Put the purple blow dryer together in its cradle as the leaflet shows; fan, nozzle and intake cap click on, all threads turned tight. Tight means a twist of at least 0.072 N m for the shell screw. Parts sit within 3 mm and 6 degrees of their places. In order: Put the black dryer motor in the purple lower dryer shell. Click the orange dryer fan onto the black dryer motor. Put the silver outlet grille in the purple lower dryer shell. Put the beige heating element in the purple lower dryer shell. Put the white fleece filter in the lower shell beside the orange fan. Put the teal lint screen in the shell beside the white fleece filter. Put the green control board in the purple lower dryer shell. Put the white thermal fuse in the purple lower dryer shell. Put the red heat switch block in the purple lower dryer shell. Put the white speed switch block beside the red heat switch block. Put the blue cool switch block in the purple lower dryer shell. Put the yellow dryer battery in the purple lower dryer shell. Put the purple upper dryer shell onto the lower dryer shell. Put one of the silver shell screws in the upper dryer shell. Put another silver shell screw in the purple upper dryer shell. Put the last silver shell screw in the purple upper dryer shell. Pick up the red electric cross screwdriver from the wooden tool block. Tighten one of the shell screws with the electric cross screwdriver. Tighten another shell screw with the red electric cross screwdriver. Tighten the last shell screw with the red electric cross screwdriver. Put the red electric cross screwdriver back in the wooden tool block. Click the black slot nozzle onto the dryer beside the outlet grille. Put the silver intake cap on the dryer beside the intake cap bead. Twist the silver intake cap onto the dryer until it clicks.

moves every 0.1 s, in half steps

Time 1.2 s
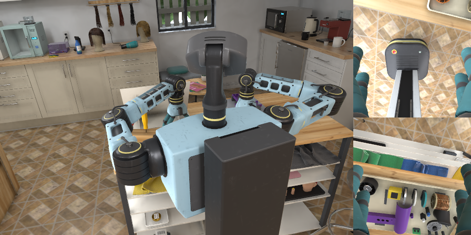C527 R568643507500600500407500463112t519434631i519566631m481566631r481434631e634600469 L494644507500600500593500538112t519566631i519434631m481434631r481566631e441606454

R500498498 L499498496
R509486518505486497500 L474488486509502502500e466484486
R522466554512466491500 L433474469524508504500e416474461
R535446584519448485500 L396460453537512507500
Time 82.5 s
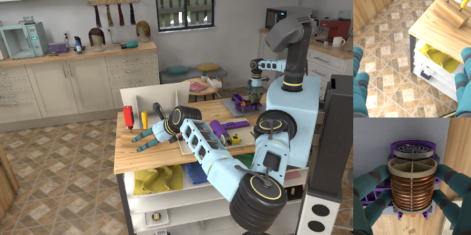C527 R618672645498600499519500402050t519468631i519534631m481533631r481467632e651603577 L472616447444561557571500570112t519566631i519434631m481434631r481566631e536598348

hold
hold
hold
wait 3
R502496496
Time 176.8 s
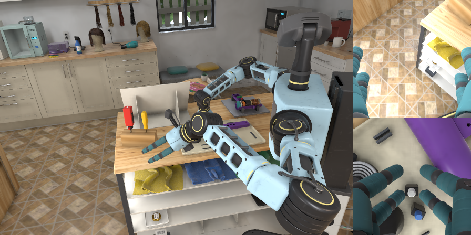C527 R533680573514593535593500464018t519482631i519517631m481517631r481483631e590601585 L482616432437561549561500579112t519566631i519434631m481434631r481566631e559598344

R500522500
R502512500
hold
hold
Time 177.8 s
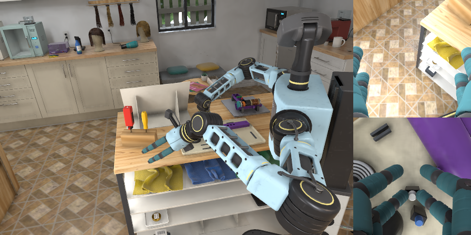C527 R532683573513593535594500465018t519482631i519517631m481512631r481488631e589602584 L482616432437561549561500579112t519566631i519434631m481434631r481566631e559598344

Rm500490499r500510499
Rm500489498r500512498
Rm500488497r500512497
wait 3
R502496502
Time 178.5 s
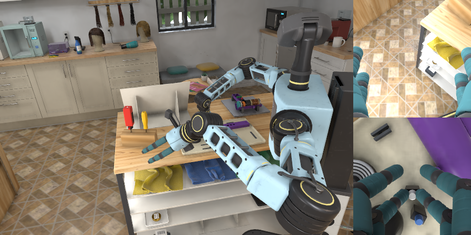C527 R532682573513593535594500465018t519482631i519517631m481512633r481488633e589602584 L482616432437561549561500579112t519566631i519434631m481434631r481566631e559598344

R502488502
R502476502
R502464500
R502456500
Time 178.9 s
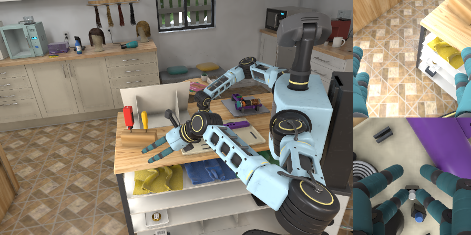C527 R532679574513593535594500465018t519482631i519517631m481512633r481488633e590601585 L482616432437561549561500579112t519566631i519434631m481434631r481566631e559598344

R502454500
R502464500
hold
hold
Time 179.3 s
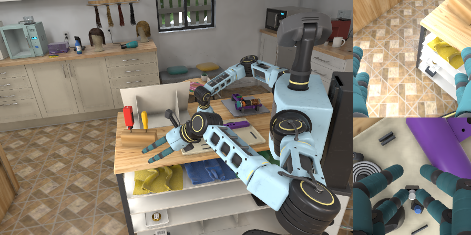C527 R532673573513593535594500465018t519482631i519517631m481512633r481488633e592599585 L482616432437561549561500579112t519566631i519434631m481434631r481566631e559598344

hold
R502498500
hold
R517494522500496500500
R546486561500490500500
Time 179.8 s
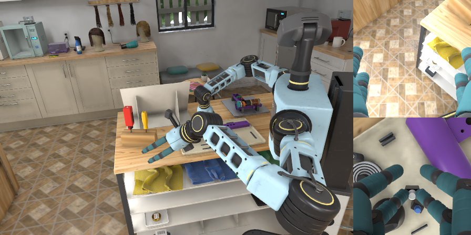C527 R533673574513593535594500465018t519482631i519517631m481512633r481488633e592599586 L482616432437561549561500579112t519566631i519434631m481434631r481566631e559598344

R573478600500484500500
R592474621500480500500
R599472629500478500500
R599472629502478500500
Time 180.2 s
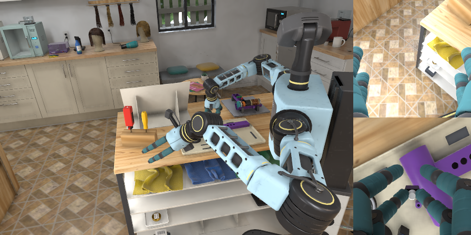C527 R545669591509593535597500475018t519482631i519517631m481512633r481488633e612600590 L482616433437561549561500579112t519566631i519434631m481434631r481566631e559598344

R597472629502478500500
R597472631502478500500
R599472631502478498500
R599470631502478500500e599526469
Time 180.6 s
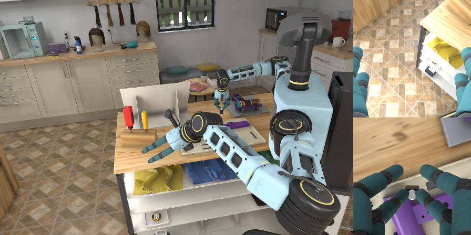C527 R560665612504593536599500487018t519482631i519517631m481512633r481488633e634603588 L482616432437561549561500579112t519566631i519434631m481434631r481566631e559598344

R599470631502478500500e585528469
R597470631502476500500e569528471
R597472629502476498500e551524475
R597472631502478500500
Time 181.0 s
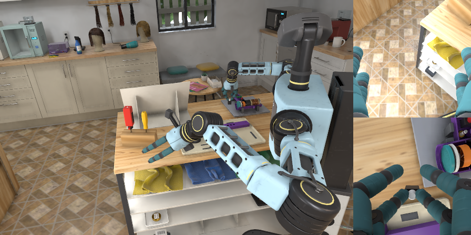C527 R576660634500593536600500500018t519482631i519517631m481512633r481488633e646607583 L482616433437561549561500579112t519566631i519434631m481434631r481566631e559598344

R597472631502478500500
R599470631502478500500
R594478623502478500500
R585492612502480500500
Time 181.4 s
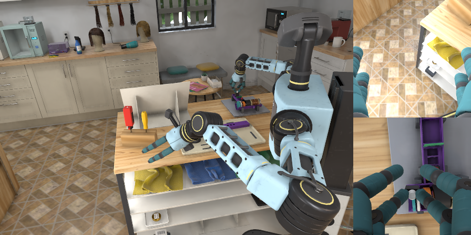C527 R591656654495593536599500513018t519482631i519517631m481512633r481488633e649608582 L482616433437561549561500579112t519566631i519434631m481434631r481566631e559598344

R563516587504486499500
R539544554504492499500e487504506
R517558524
R505562505
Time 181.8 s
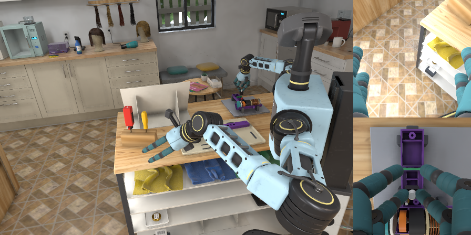C527 R599662666493593536598500519018t519482631i519517631m481512633r481488633e647607583 L482616433437561549561500579112t519566631i519434631m481434631r481566631e559598344

R500548500
hold
hold
hold
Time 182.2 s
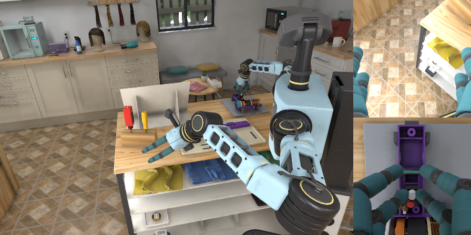C527 R599668666493593536598500519018t519482631i519517631m481512633r481488633e646608583 L482616433437561548561500579112t519566631i519434631m481434631r481566631e559598344

hold
hold
R502498498
R501498496
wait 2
R501498496
hold
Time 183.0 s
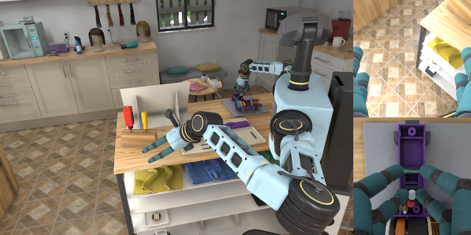C527 R599668666493593537598500519018t519482631i519517631m481512633r481488633e646608583 L482616433437561548561500579112t519566631i519434631m481434631r481566631e559598344

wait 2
R502500498500498500500
R502504498
R502508498
R500508498500498500500
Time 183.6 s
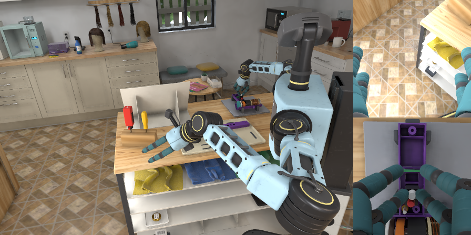C527 R599669666493593536598500520018t519482631i519517631m481512633r481488633e646608583 L482616433437561548561500579112t519566631i519434631m481434631r481566631e559598344

R500508498
R500506498
R502506498
R502504498
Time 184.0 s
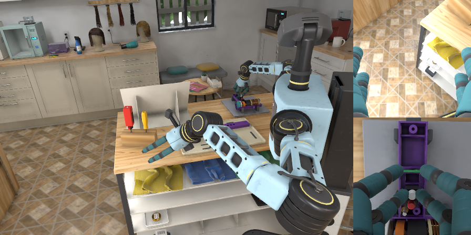C527 R599670666493593536598500520018t519482631i519517631m481512633r481488633e646608583 L482616433437561548561500579112t519566631i519434631m481434631r481566631e559598344

R502502498
hold
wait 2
R502500498
R500504498
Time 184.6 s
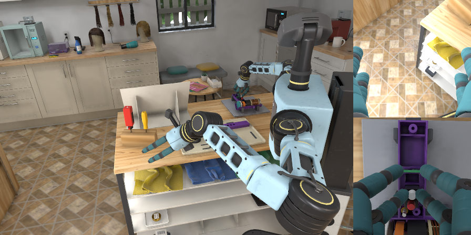C527 R599671666493593536598500521018t519482631i519517631m481512633r481488633e646608583 L482616433437561548561500579112t519566631i519434631m481434631r481566631e559598344

R500508498
R500508498
R502506498
R502504498
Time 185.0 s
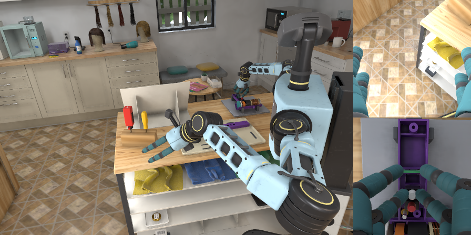C527 R599672666493593536598500520018t519482631i519517631m481512633r481488633e646608583 L482616433437561548561500579112t519566631i519434631m481434631r481566631e559598344

hold
hold
hold
Rm500506500r500494500
Rm500510500r500490500
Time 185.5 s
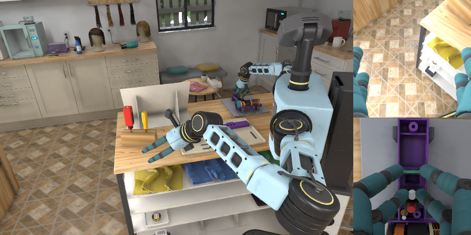C527 R599673666493593536598500520018t519482631i519517631m481512633r481488633e646608583 L482616433437561548561500579112t519566631i519434631m481434631r481566631e559598344

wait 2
Rm500500499r500500499
Rr500502498
Rm500498498
hold
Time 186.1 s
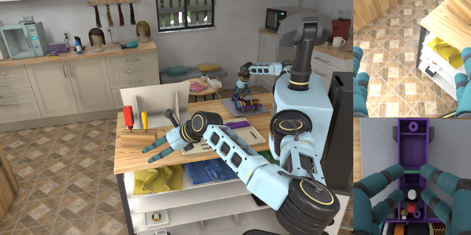C527 R599673666493593536598500521018t519482631i519517631m481519631r481481631e646608583 L482616433437561548561500579112t519566631i519434631m481434631r481566631e559598344

Rm500499499
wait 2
R502474498t500495500i500506500m500504500r500496500
R499452492500502500500
R477446461500510500500
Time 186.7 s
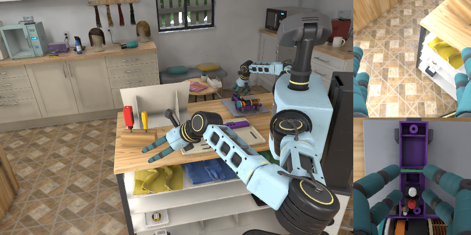C527 R599669665493593536598500520027t519478631i519522631m481521631r481479631e646608583 L482616433437561548561500579112t519566631i519434631m481434631r481566631e559598344

R454458421500522500500i500502500e521506489
R431478388500532500500e519508490
R417492367498538500500e504506498
R411502358498542500500
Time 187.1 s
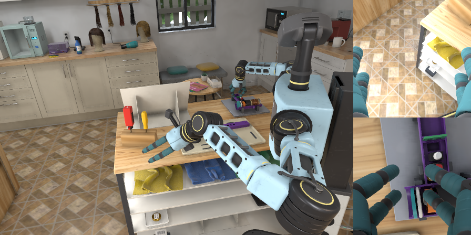C527 R588665648499593537600500503029t519477631i519523631m481522631r481478631e649608581 L482616433437561548561500579112t519566631i519434631m481434631r481566631e559598344

R407506355498542500500
R409510354498542500500
R409510354498542502500
R409510354496544502500
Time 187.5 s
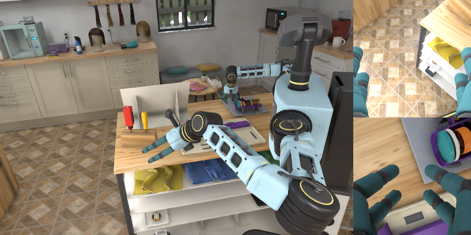C527 R573667625507593536598501480029t519477631i519523631m481522631r481478631e644606584 L482616433437561548561500579112t519566631i519434631m481434631r481566631e559598344

R409510352496544501500
R409510352496544501500
R409510352496542501500
R409510352496542501500e367468513
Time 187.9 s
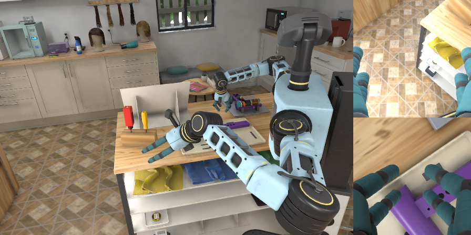C527 R558668602515593533590501457029t519477631i519523631m481522631r481478631e628602589 L482616433437561548561500579112t519566631i519434631m481434631r481566631e559598344

R409510352496542501500e353468503
R411508352498542500500e350472491
R411508354498544502500e350478477
R411510356496542502500
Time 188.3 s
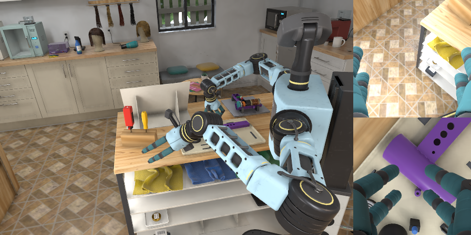C527 R544670579521594528578501437029t519477631i519523631m481522631r481478631e604598589 L482616432437561548561500579112t519566631i519434631m481434631r481566631e559598344

R416514363496540502500
R438532395496530501500
R463548432498520500500
R484544468
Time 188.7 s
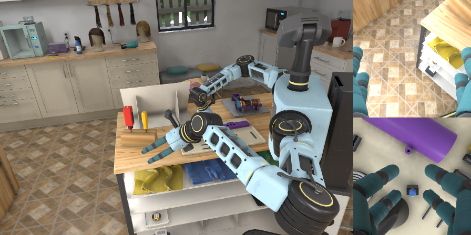C527 R534675563526594523567500426029t519477631i519523631m481522631r481478631e586598583 L482617432437561548561500579112t519566631i519434631m481434631r481566631e559598344

R495526489498504502500
R499510496
hold
hold
hold
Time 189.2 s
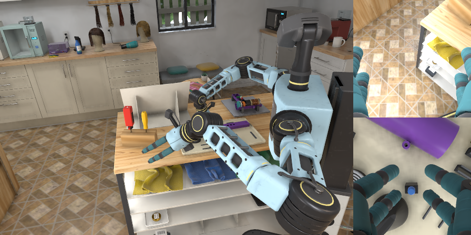C527 R533677563525594523566500425029t519477631i519523631m481522631r481478631e584600582 L482616432437561549561500579112t519566631i519434631m481434631r481566631e559598344

hold
hold
R502500502
R502500504
hold
R502500502
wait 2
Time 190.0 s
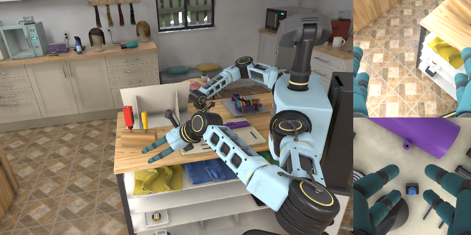C527 R533677563525594522566500425029t519477631i519523631m481522631r481478631e584600582 L482616432437561549561500579112t519566631i519434631m481434631r481566631e559598344

R502512500500498500500
R502526498
R502538500
R502540500
